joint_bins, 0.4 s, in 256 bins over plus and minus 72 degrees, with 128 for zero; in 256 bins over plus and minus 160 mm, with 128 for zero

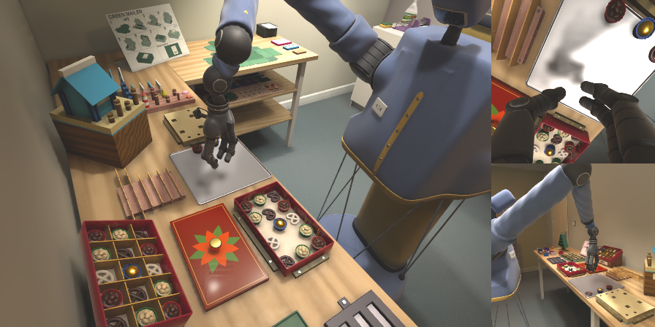R joints 130 24 -127 114 -58 25 -44, 690 -86 90, 0 1 -100, -77 -64 -1, 25, tips 0 -25 177, 15 23 178, -15 23 178. Torso joints 498. Base. Camera 855 599 674, -26 -71 -65, -95 31 5

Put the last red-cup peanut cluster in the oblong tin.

128 143 123 124 120 126 136 42 128 128 128 128 128 128 128 128 128 128 128 128 128
